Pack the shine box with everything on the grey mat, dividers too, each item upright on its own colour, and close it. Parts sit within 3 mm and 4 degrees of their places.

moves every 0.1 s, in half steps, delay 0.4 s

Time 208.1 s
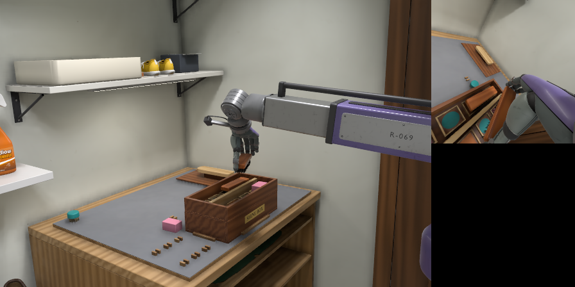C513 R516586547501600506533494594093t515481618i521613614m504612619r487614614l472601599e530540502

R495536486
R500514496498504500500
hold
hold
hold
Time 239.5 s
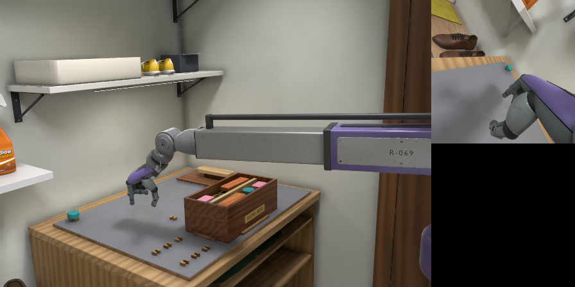C513 R442612537505598520403500524032t515512622i515583623m506536587r491531578l482532570e491561513

B510506500
B520513500
B531520500
R498502502 B539525500
B545529500
B549532500
B552534500
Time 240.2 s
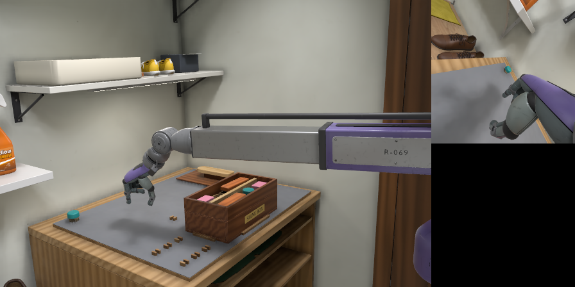C513 R436612539504598520403499524032t515512622i515583623m506536587r491531578l482532570e481561515

B552534500
B550533500
B545529500
R506494500500500500500 B538525499
B530519499
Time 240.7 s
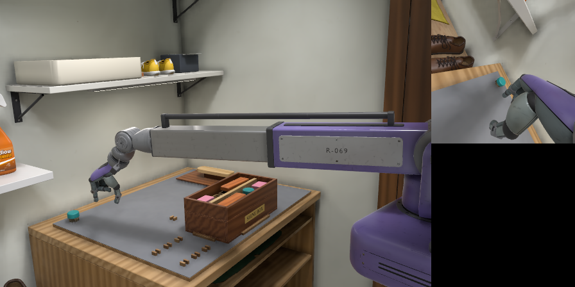C513 R405612548505598520403500524032t515512622i515583623m506536587r491531578l482532570e450561524

B521513500
B510507501
hold
hold
hold
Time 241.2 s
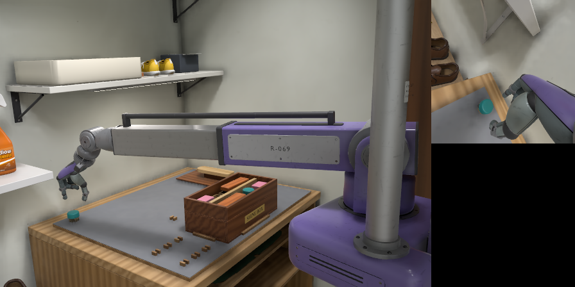C513 R381612555505598520403500524032t515512622i515583623m506536587r491531578l482532570e429561531

hold
hold
hold
R508516496i500501500
R510536494t500502500i500498500
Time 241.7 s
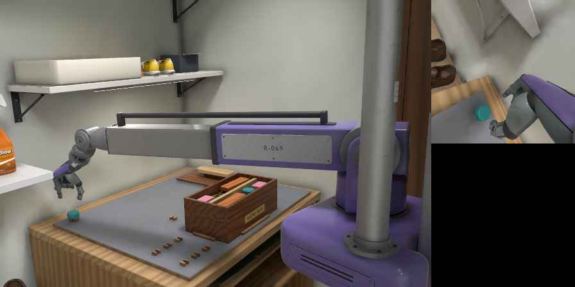C513 R379612555505598520403500524032t515512622i515583623m506536587r491531578l482532570e427561531

R510550494t500503499r500500499
R508552496t501508499i501493500m500499497r500499496l501500498
R506542498t500501500i500499500m500501500r500500499l501500501
R504528498t500501500i500497500m500500501l501500501
R502514500t500497501i500502500r500500501l500500502
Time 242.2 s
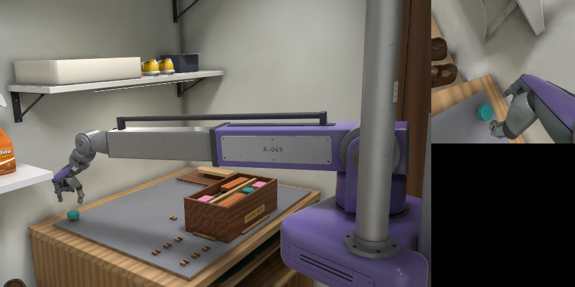C513 R380617554505598520403500524031t515513622i515583623m506536587r491531578l482532570e428567530

R502502500i500501500m500500501
hold
Rt500499500
hold
hold
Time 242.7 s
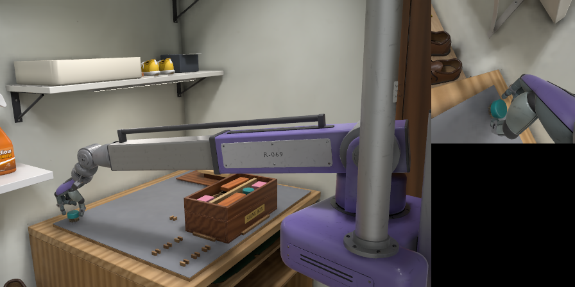C513 R380626554505598520403500524027t515516622i515579623m506536587r491531578l482532570e429573530

Rt500502500i500499500
Rt500505500i500495500
Rt500509500i500492500
Rt500510500i500490500
Ri500494500
Rt500502500i500494500
Rt500500499
Rt500505498i500490499m500499497r500500497l501500498
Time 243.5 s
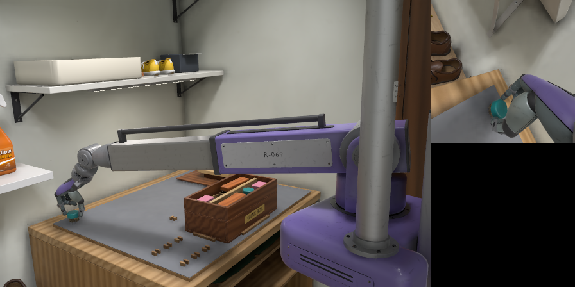C513 R380626554505598520403500524017t515522622i516573623m506536587r491531578l482532570e429573530

Rt501511497i501487498m500498496r500499496l502499496
Rt501513497m500498496r500499496
R504494500t501515496i502487498m500498496r500499496l502500496
R504480500m500498496r500499496l502500496
R510462500500504500500m500498496r500499496
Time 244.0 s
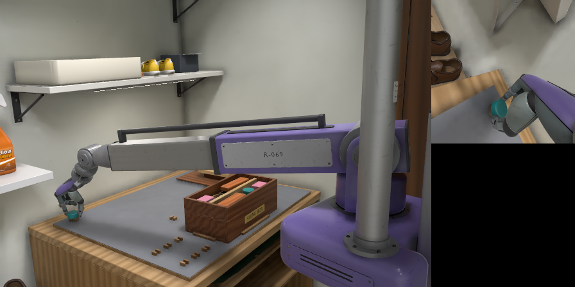C513 R380626554505598520403500524015t515522622i515568623m506535585r491531576l482532569e429573530

R534444499500514500500t501513497m500499496r500499496l501499496
R564438497500526500500m500499496r500499496l500499496
R588442494500534500500m500499496r500499496
R600448494500538500500m500499496r500499496l500500498
R602456496500538500500m500499496r500499496l500501498
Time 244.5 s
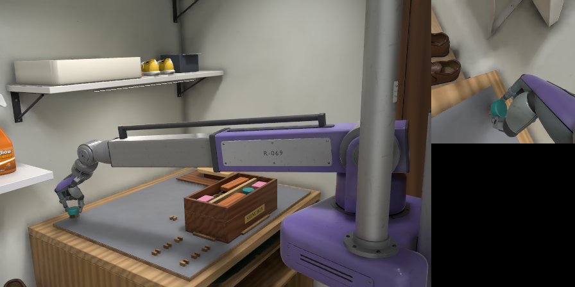C513 R383620554506598520404500528013t515522622i515568623m507533579r492529572l484531562e431567529

R600460496500538498500
R596466496500540498500m500500497r500500497l500501499
R592470496502540498500
R590472496502540498500
R588474496500540498500m500501498r500501498l501500500
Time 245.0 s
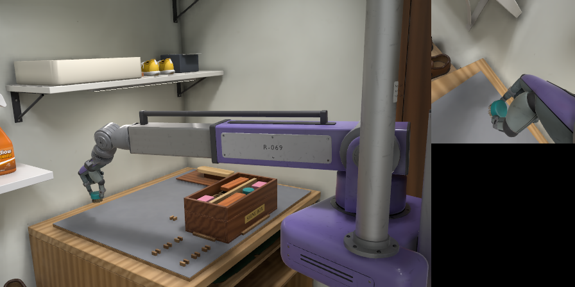C513 R407607552511598517417500556012t515522622i515567623m507531573r492528567l483531558e449557520

R590474496500540498500
R588476496500540498500
R588478496500538500500
R588478496500540500500
R590480496500540498500
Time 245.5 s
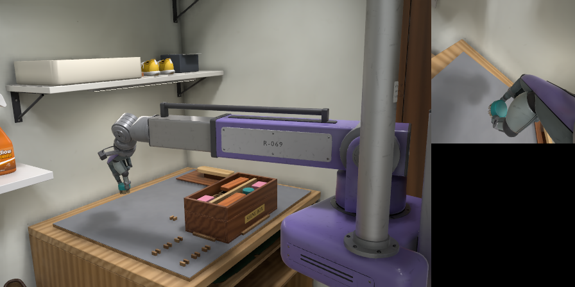C513 R429601551516598512442500581013t515522622i515567623m507532570r492529565l483531557e463551514

R590480496500540498500
R590482498500538498500
R592482498500540498500
R596484496500540498500
R600486496500540498500
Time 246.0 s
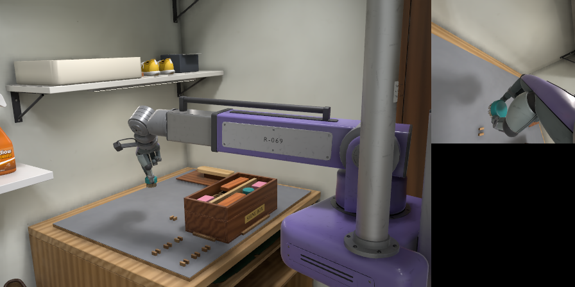C513 R451596550519598506473499596013t515522622i515567623m507533570r492529565l483531556e475547510

R602488496500538498500
R606490496498540498500
R610494495498540498500
R610502497500538498500
R590516498500530498500
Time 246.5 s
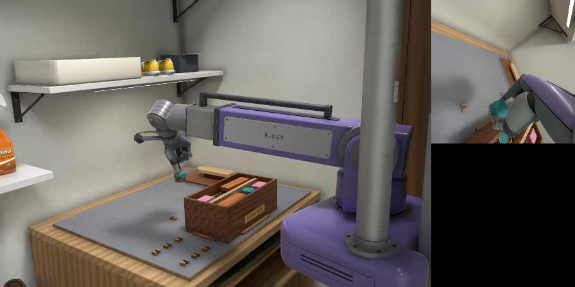C513 R475592549520598499506499600013t515522622i515567623m507533570r492529565l483531556e489544508

R562526497500522498500
R532520499
R512508500
hold
hold
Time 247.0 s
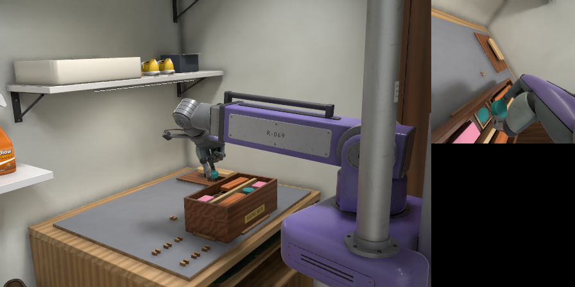C513 R498594547519598493535500594013t515522622i515567623m507533570r492529565l483531556e503546509

hold
R504516502
R504532504498502500500
R504540504
R502540502
R502534500
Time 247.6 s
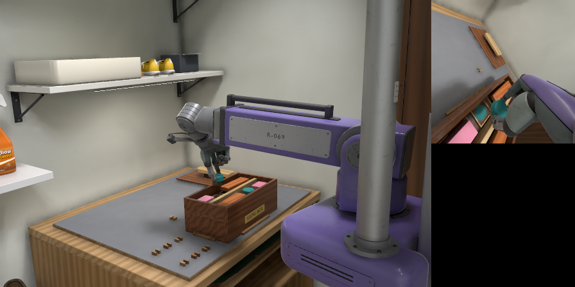C513 R500596547520598493536499593013t515522622i515567623m507533570r492529565l483531556e504548509

R502526500
R502520500
R502516500
R502510500
hold
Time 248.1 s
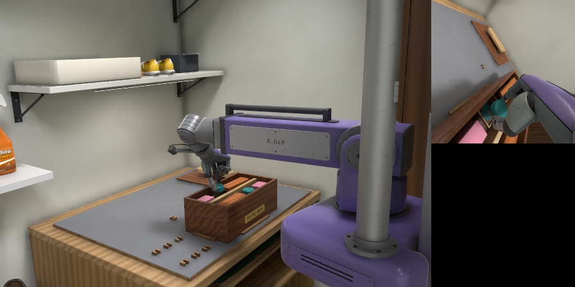C513 R500606548520598492537500593013t515522622i515567623m507533570r492529565l483531556e504556510

hold
Rt500510498i501491499
Rt500504500i500497500
Rt500499500i500501500r500500501
Rr500501500
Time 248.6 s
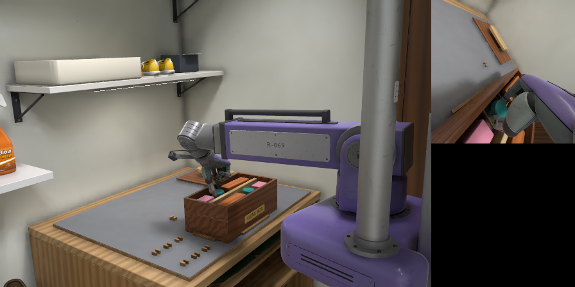C513 R500609548520598492537500593013t515522622i515567623m507533570r492529565l483531556e504558510

Ri500501500r500500499
Rt500499500i500501500r500500499
Rt500497500i500503500
Rt500494500i500509500m500500504r500500503l500499503
Rm500501505r500499505l499500505
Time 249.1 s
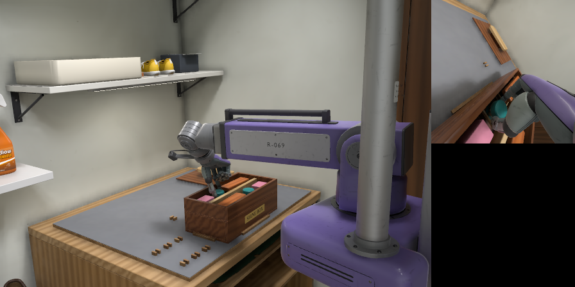C513 R500609548520598492537500593016t515520622i515569623m507533570r492529565l483531557e504557510

Rt500498500m500502511r499502509l499501510
Rt500501500i500501500m500501506r499502507l499501507
Rt500503500m500501504r499502506l500501507
Rm500501503l500501502
Rr500501503l500501502
Rm500501503l500501502
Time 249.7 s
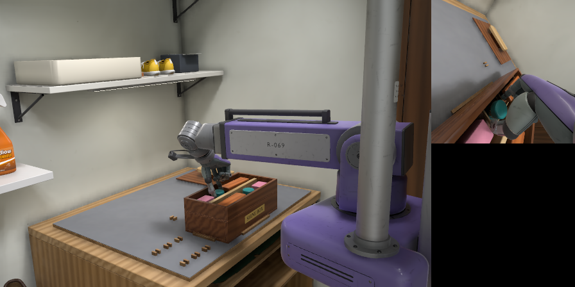C513 R500609548520598492537500593026t515515622i515578623m507534578r492529572l482531564e504557510

Rm500501503l500500503
Rm499501503l500500503
Rm499501503
Rm500501503
hold
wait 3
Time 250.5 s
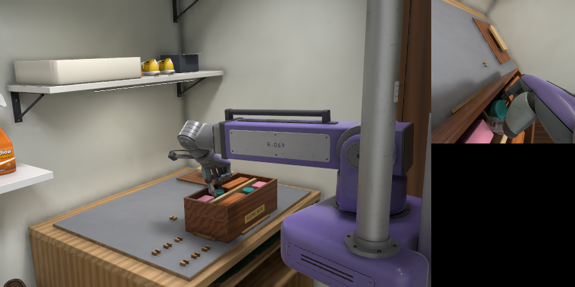C513 R500609548520598492537500593024t515518622i515577623m507536587r492531578l482532570e504557510

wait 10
R502480500
R502460500
R502446500
R502444502
R502462502
hold
R502498500
hold
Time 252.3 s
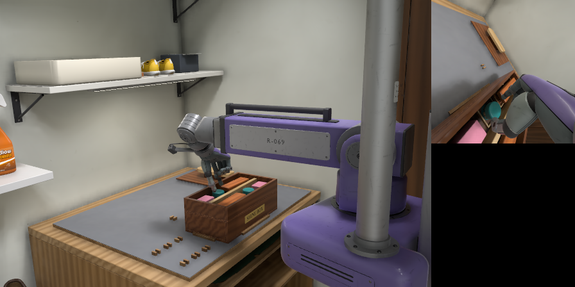C513 R500600548519598492537500593024t515518622i515577623m507536587r492531578l482532570e504550510

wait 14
Ri500501500
Rt500496501i501506500m499503507
Rt500487501i503515498m498517523
Rt500478501i505522497m498538534
Rt500477499i506520496m500557529
Rt500484498i506513497m501547514
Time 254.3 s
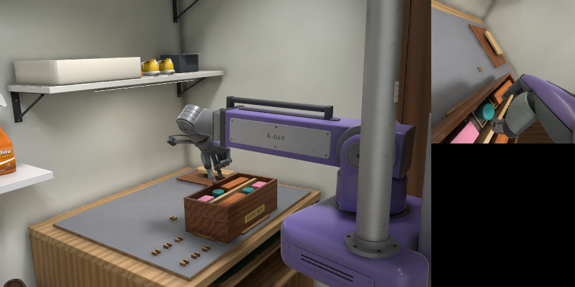C513 R500597548520598492537500593024t515518622i515578623m507536587r492531578l482532570e504549510

Rm502534502
Rm501516499
hold
R502496504t500503500i500498501m500495500
R503492516t500507500i500495502m500490500
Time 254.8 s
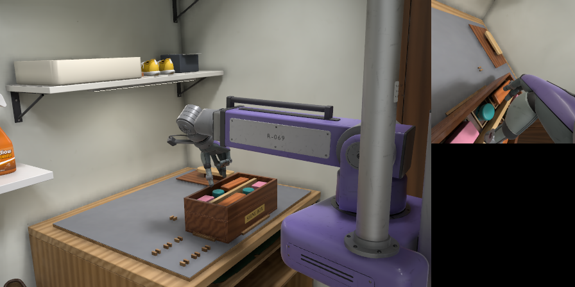C513 R500597548520598492537500593091t515492622i523603619m505594624r492531578l482532570e504549510

R501488536502502502500t500510500i500492502m500488500
R501492566502504504500t500511500i500490503m500490500
R500498588502504506500t500511500i500490502m500495500
R500504604502506506500t500505500m500495500
R500508608502508506500t500503500i500494501m500496500
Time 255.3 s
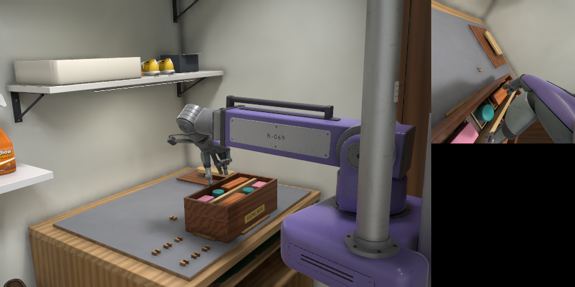C513 R500596550519598492537500593088t515495622i524600620m506597623r492531578l482532570e504548513

R499510610504508506500t500501500
R499512612506508508500t500502500
R501512612506508508500t500500501i500498500
R501514610504508508500t500505500i500496500m500496499r500499497l501500499
R499514610504508506500t500501500i500500499m501500500r500500499l500500501
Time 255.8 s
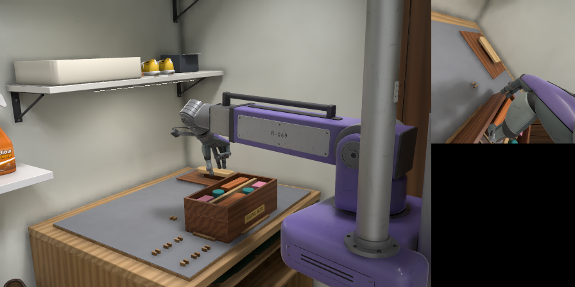C513 R499597573515599492542501591067t515506622i524588623m506587623r492531578l482532570e501548536

R499514610506510506500i500501500m500501500l500500501
R499514610506510508500r500500501
R500514608506508508500
R498516608504508508500
R498516608504508506500
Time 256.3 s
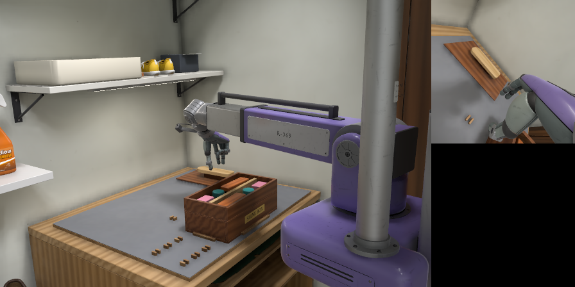C513 R499601602509599495549500587060t515509622i524585623m506585623r492531578l482532570e499551561

R499516610506508506500
R498516604506506506500
R500514588504504504500
R499508566504504504500
R501502536
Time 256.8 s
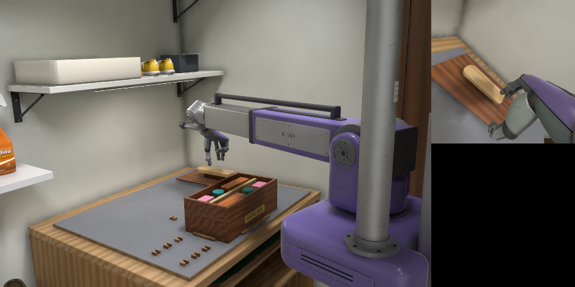C513 R498605630503600497555501583063t515508622i524586623m506587623r492531579l482532571e498555588

R502500510
hold
R500498498
hold
hold
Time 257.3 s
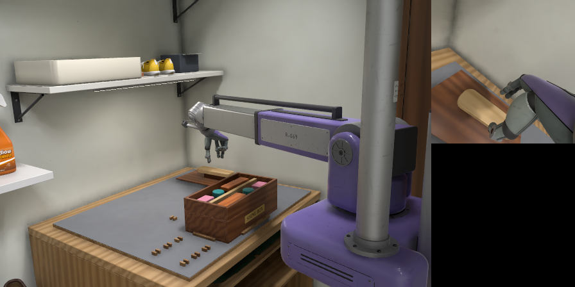C513 R497608648500600500558500581063t515508622i524586623m506587623r492531579l482532571e497557601

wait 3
R502498498
hold
hold
R500518498
R500538498
R500552498
R502552498
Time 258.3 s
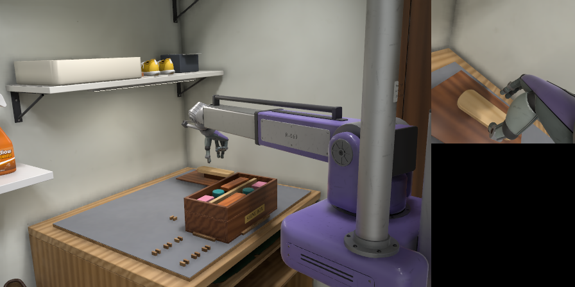C513 R497608647500600500558500581063t515508622i524586623m506587623r492531579l482532571e497557601

R502540498
R502528498
R502514498
hold
hold
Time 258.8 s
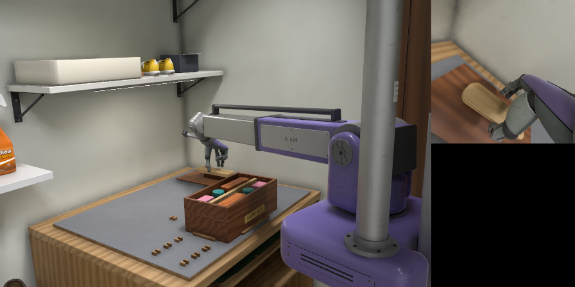C513 R497619647500600500558500581063t515508622i524586623m506587623r492531579l482532571e497567601

hold
Rt500504500i500497500m500497500
Rt500508500i500494500m500493500
Rt500511500i500491500m500490500
Rt500510500i500490500m500490500
Ri500497500m500495500
Rt500499499m500498499r500500499
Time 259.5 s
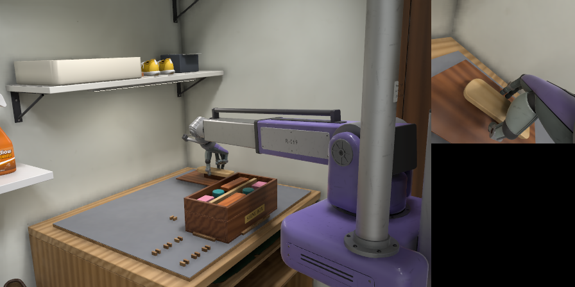C513 R497621647500600500558500581057t515511622i524583623m506584623r492531579l482532571e497569600

Rt501511497i499494499m500492498r500499496l501500497
Rt502523493i499487498m500486496l502499496
Rt502527493i499486498m500485496r500499496
Rt502528492i499483498m500482496r500499496l502499496
Rt502529492r500499496l502499496
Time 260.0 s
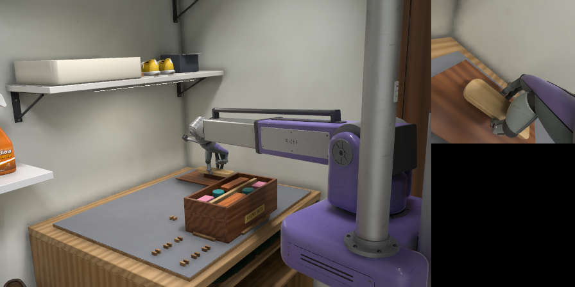C513 R497621647500600500558500581047t515516622i524578623m506578623r492531578l482532570e497569600

Rt502529491m499483495r500499496
Rr500499496l501499496
Rt502529491i498485497m499484495r499497501
hold
hold
